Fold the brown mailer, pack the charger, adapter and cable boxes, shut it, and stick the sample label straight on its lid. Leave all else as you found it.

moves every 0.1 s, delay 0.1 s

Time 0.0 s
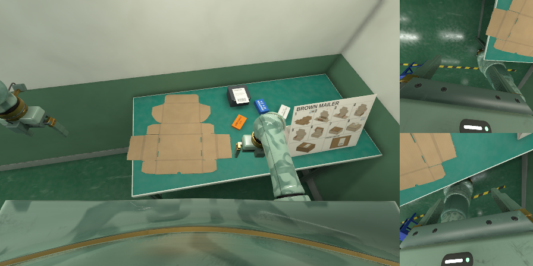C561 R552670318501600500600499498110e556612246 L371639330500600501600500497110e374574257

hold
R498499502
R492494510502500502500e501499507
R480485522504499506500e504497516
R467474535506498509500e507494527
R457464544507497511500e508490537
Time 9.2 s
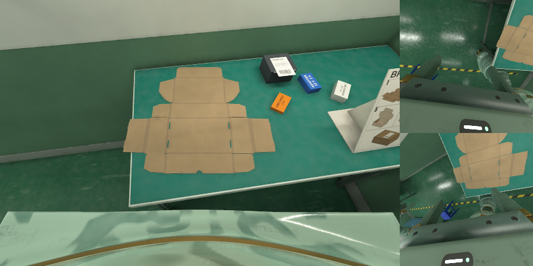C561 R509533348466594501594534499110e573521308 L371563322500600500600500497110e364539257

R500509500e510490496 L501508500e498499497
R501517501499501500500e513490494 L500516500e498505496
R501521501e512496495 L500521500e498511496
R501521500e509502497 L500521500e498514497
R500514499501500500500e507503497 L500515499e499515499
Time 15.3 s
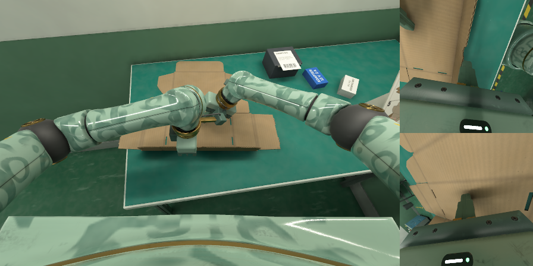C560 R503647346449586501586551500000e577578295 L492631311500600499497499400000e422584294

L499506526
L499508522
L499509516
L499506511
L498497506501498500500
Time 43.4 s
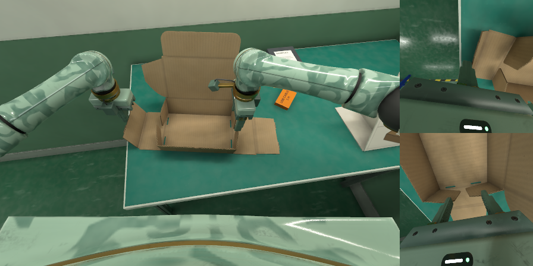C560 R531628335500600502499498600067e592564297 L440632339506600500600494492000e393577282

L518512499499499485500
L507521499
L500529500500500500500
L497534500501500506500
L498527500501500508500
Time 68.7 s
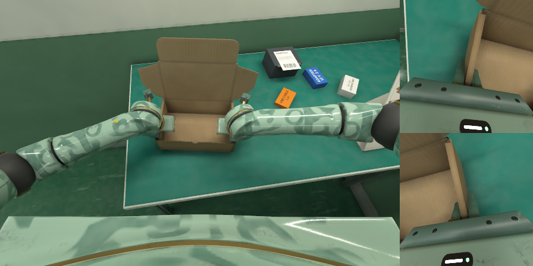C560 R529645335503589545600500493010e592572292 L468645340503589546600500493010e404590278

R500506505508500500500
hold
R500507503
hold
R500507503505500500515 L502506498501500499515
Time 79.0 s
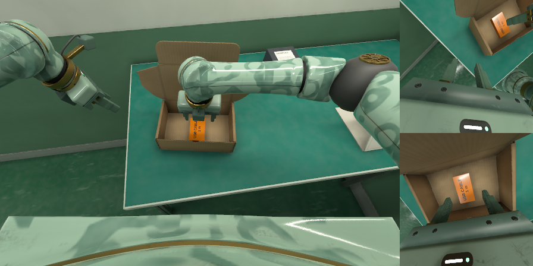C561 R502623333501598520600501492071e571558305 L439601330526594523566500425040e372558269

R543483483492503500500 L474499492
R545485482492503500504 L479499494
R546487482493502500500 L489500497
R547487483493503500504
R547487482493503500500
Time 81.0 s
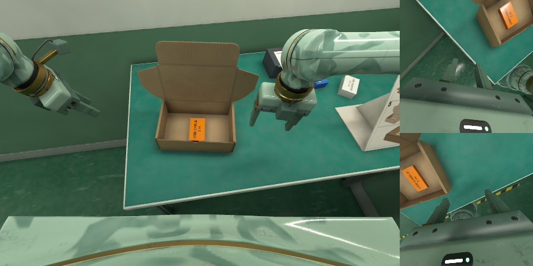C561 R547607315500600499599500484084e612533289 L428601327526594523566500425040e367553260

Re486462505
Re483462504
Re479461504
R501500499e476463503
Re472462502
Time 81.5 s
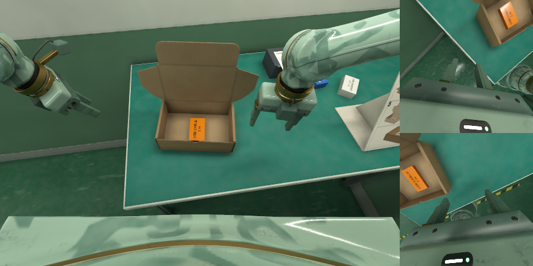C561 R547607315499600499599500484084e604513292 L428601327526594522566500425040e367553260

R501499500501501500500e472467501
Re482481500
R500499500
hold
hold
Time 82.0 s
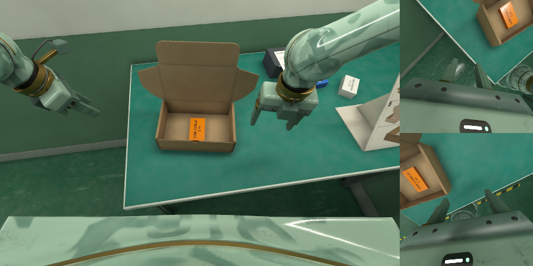C561 R547606315499600500599500483084e594500293 L428601327526594523566500425040e367553260

hold
B501497502
B503489508
B507478518
B511467527
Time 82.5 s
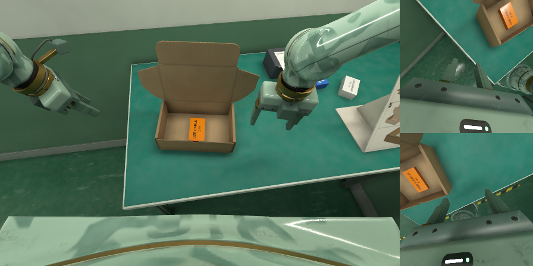C561 R547606315500600500599500483084e594500293 L428601327526594523566500425040e368553260

B515458535
B518450542
B521443548
B522439551
B523438551
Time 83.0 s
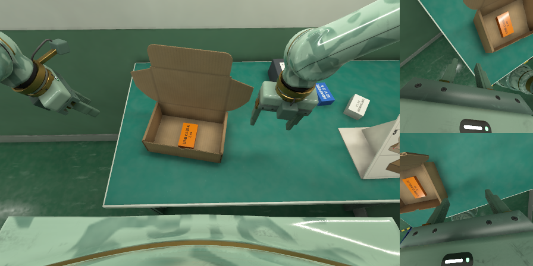C561 R547606315500600500599500483084e594500293 L428601327526594523566500425040e367553260

B522439550
B521442548
B519448543
B516456536
B512465528
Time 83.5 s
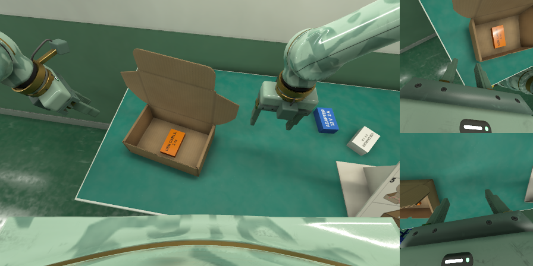C561 R547606315499600499599501484084e593500293 L428601327526594523566500425040e366553260

L498500499 B508476520
B504488510
hold
hold
hold
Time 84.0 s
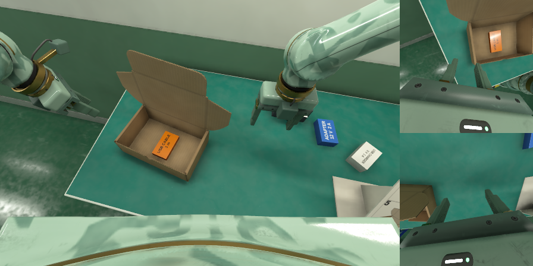C561 R547606315499600499599501484084e593500293 L428601327526594523566500425040e366553260

hold
hold
hold
R520507502e527516493
R542515506e551534484
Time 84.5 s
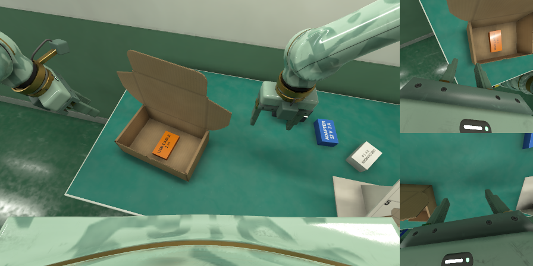C561 R547606315499600499599500484084e593500293 L428601327526594523566500425040e367553260

R554519507e556543477
R553519507e550542472
R551518507e544542469
R551518508500499499500e536540467
R552517508e528535469
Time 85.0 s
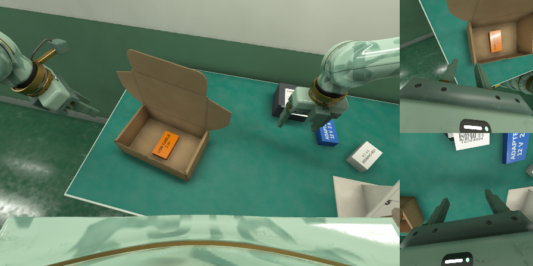C561 R572615318499600499599501483084e619521280 L428600327526594523566500425040e366553259

R552519508e522532471
R552518508e516527475
R551517508e511518480
R551517508e506511488
R548516508
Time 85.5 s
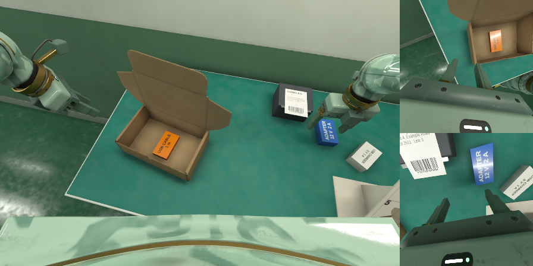C561 R600625322500600499599500484084e630536266 L428601327526594523566500425040e366553260

R530510506
R510503503
hold
R498499500501500500500
hold
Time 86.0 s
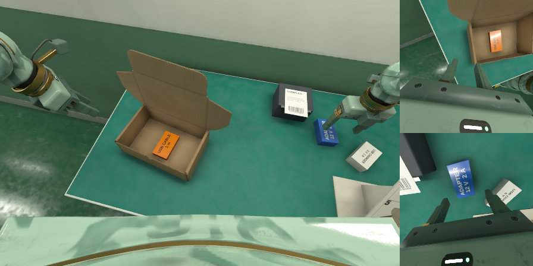C561 R614629324500600499599500484084e630538264 L428601327526594523566500425040e367553260

hold
R499513501
R498527502
R498533502500499499500
R499530503
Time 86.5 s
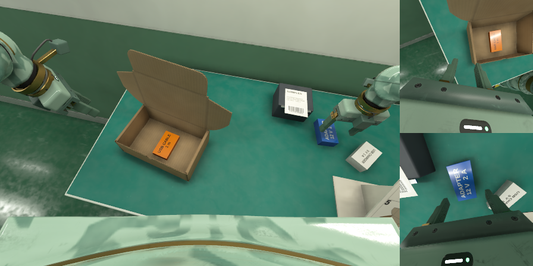C561 R613635325500600500599500484084e629540266 L428601327526594523566500425040e367553260

R499522502
R499513500
hold
hold
hold
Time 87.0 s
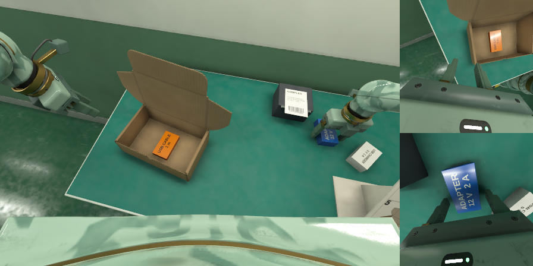C561 R612645325500600500599500484084e626545270 L428601327526594523566500425040e366553260

R500500500500500500460
R500500500500500500460
R500500500500500500460
R500500500500500500490
R500500500500500500490
R500500500500500500490
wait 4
R500477500
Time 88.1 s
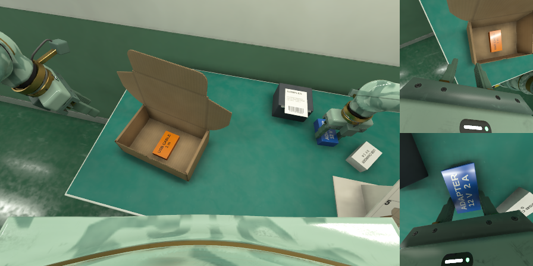C561 R613645325500600500599500484054e626545271 L428601327526594523566500425040e367553260

R499455499e511478485
R496447497500501501500e512476481
R492452494e509482484
R480467487499502500500
R467482479499503500500
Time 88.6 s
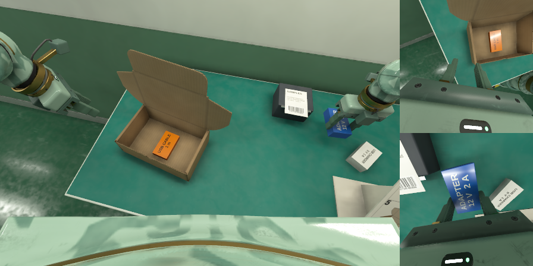C561 R611626324500600500599500484054e631537263 L428601327526594523566500425040e367553260

R458492473500503500500
R454496470500503500500
R453498469500503500500
R452499469499503501500
R453499470499503501500e493499515
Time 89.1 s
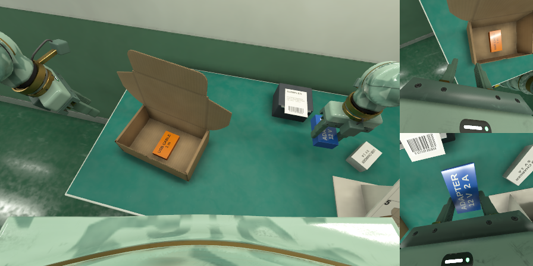C561 R590621311501600501598499478054e632536261 L428601327526594523566500425040e366553260

R453498471499503501500e490496521
R451498476500503500500
R449498482500503500500
R447498487
R446498490500503501500
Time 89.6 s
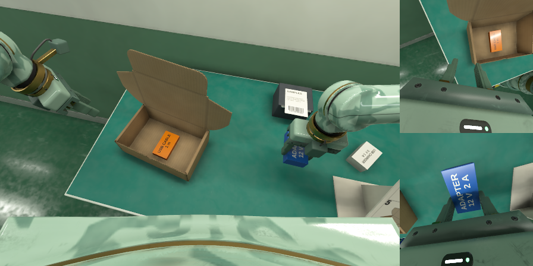C561 R564620299501600500596499473054e624534275 L428600327526594523566500425040e366553260

R445498491500503501500
R445498493500503500500
R445498493500503500500
R444498493500503501500
R445498493500503501500
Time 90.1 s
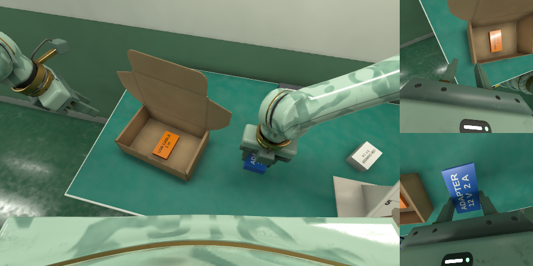C561 R535620294501600500595499468054e600535298 L428600327526594523566500425040e367553260

R445497493500503501500
R446497497501503501500
R448498503501503501500
R451498515500503501500
R454498526500503500500
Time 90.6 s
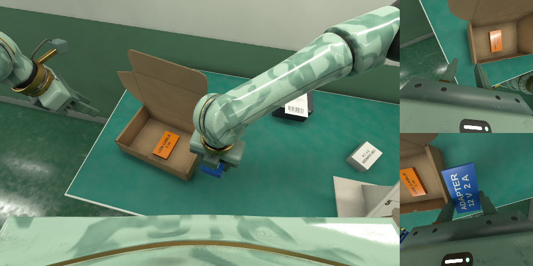C561 R506619293500600500593500462054e570535309 L428600327526594523566500425040e367553260

R457498533500503501500
R460502533501503501500
R470515526
R482530517501501501500
R493542509501501501500
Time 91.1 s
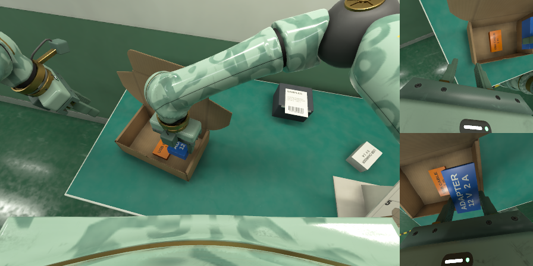C561 R485621307501600499591499458054e552540309 L428600327526594523566500425040e367553260

R498548504
R501539501
R501526501
R501515501
R501508500
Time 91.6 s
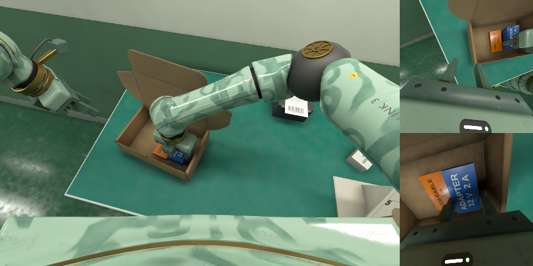C561 R483641309500600500590500457054e548554306 L428600327526594523566500425040e367553260

R501503501
hold
hold
R501501501500500499510
R501501501500500499509
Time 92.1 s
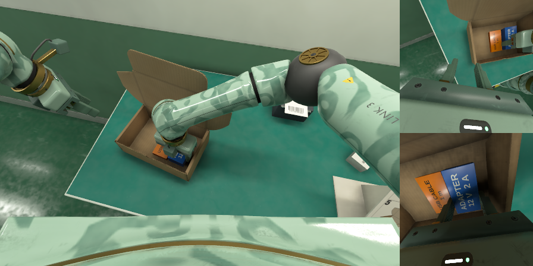C561 R483643309499600500590500457054e548556306 L428600327526594523566500425040e367553260

hold
hold
R501500500
R501492500
R501480499
R500464498
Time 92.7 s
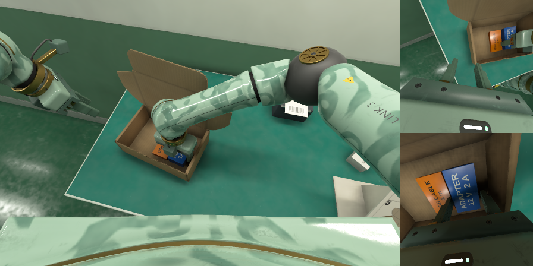C561 R483642309500600500590500457063e548555306 L428600327526594523566500425040e367553260

R501453497
R508450498500497500500
R517453498500493500500
R528458499501485499500e530473503
R537462500501477498503
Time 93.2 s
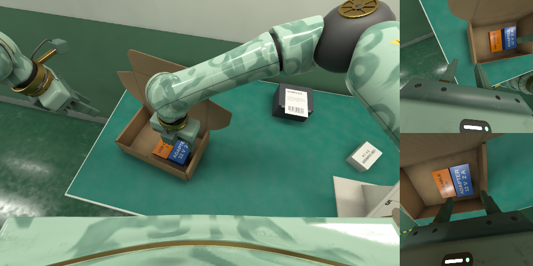C561 R486620309500600501592501462063e554539309 L428601327526594523566500425040e367553260

R542465500501474499500
R544466500502474499500
R544466501502474499500
R544467501502473500504
R546472500502473500500
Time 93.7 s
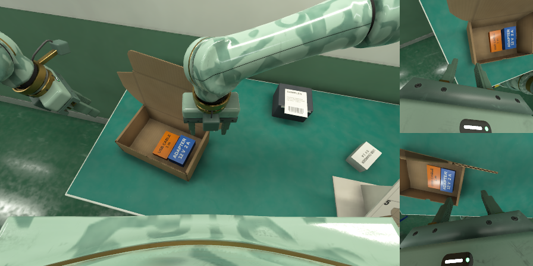C561 R507601309499600506600501505066e578527307 L428601327526594523566500425040e367553260

R549477500502473500500e554499477
R551485501501474500500
R553492501501474500503
R555496501502473501500
R556497500502473501500
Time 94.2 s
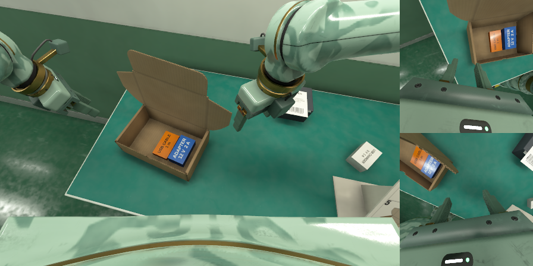C561 R533591309494599509586500551073e607527293 L428601327526594523566500425040e366553259

R556498500501474501500
R555497501501474502503
R555497501501474502500
R556498501501474502500
R556498501501474502500
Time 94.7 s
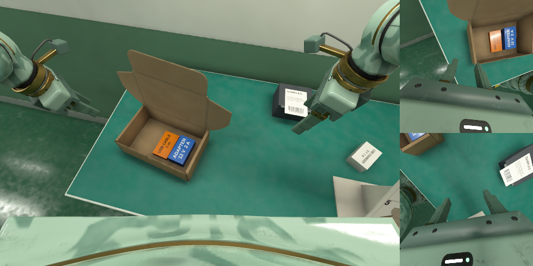C561 R562589309487599507552500585076e630534265 L428601327526594523566500425040e366553260

R555498501501474502503
R554500502501474502500
R553504502501473502500
R551511501500473503500
R549519501500474502504
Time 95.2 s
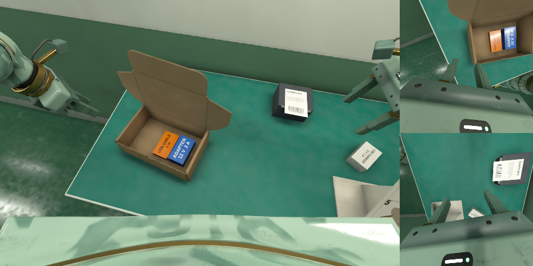C561 R591589309480598501506500600079e636535245 L428601327526594523566500425040e366553260

R547526501500474502500
R546530501500474502500
R545531501500474502500
R545531501500475501500
R543531500500481501500
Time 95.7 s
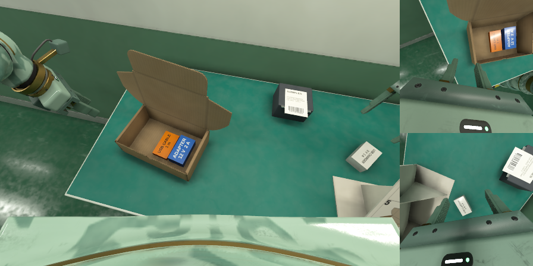C561 R616602309477597490459500591083e636537244 L428601327526594523566500425040e366553260

R541532499500489500503
R538537495500495499500
R534539491
R520526493
R507510498
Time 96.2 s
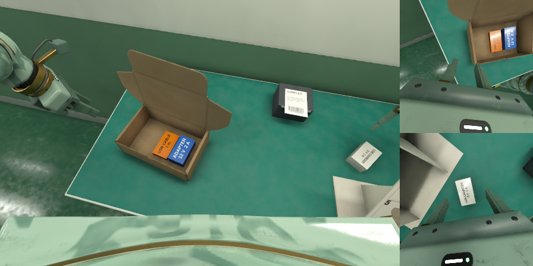C561 R637621307478596484442500581086e635542249 L428601327526594523566500425040e366553260

hold
hold
R500500500
hold
hold
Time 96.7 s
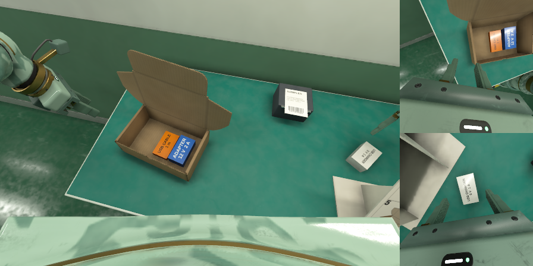C561 R639623306479597485442500581086e635543250 L428601327526594523566500425040e366553260

hold
Re500495502
hold
Re500493505
Re499490504
hold
